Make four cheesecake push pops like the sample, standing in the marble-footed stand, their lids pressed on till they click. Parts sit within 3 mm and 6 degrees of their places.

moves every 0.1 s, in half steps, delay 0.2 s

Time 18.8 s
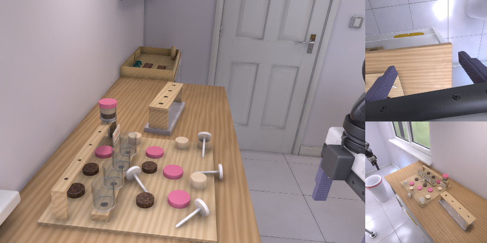C525 R561575333500600500505500400110e638534289

hold
R500494500
R500480500e500482500
R500464500e500464500
R500452500e500454500
R500450500e498454501
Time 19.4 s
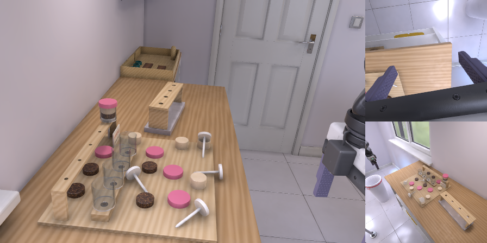C525 R561572333500600501505501400110e638532289

R500452500e500454500
R500462500e502456499
R500478500e502470499
R500494500
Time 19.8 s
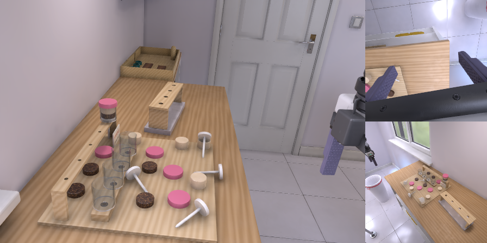C525 R561562333500600501505500400110e638522289

hold
hold
hold
hold
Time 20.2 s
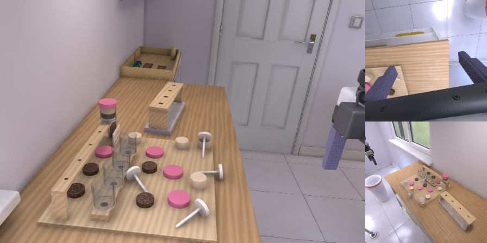C525 R561560333500600500505500400110e638519289

B500499500
B502497500
B504493499
B505489498
B507486498
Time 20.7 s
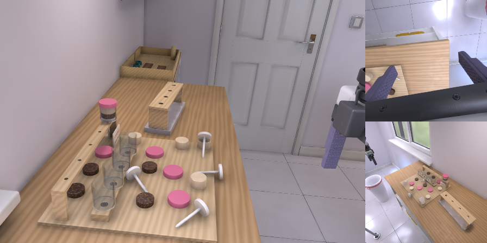C525 R561560334500600501505501400110e637519290

B508483498
B510480498
B511476497
B513473496
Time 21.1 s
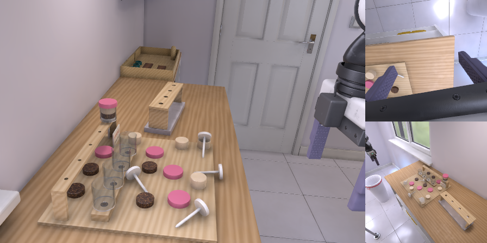C525 R557560341500600501505501400110e634519295

B515471496
B516468496
B517466496
B518463495
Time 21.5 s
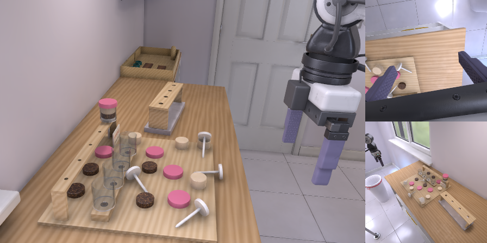C525 R550560354500600500504500400110e627519307

B519461495
B520459495
B520458495
B521457494
